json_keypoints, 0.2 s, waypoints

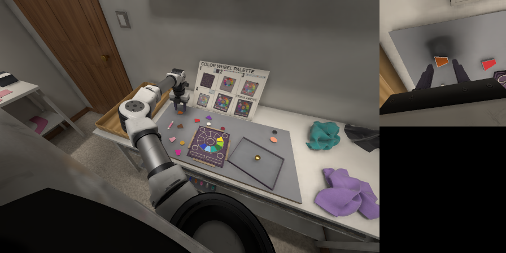R 768 378 818, 0 0 -100, 19 -98 0, 47. Base. Camera 240 36 1361, 59 30 -75, 46 -89 0
{"arm": {"points": [768.2, 378.0, 938.1, 761.5, 411.0, 818.2, 774.4, 345.3, 818.1]}, "base": [0.0, 0.0, 0.000]}

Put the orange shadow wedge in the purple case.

{"arm": {"points": [769.0, 379.1, 936.8, 762.6, 412.7, 817.0, 775.6, 346.9, 816.6]}}
